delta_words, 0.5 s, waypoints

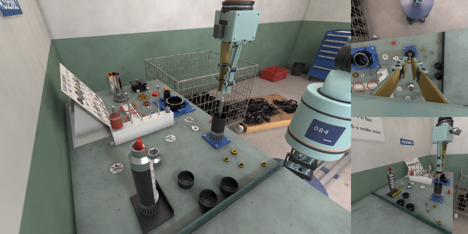R 180 247 581, 0 100 1, 28 1 -96, 17. Base. Camera 508, 0 55 83, 100 1 0

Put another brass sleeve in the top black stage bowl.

R right 1 down 51 near 1 tipnear 1 close 6 B500500500
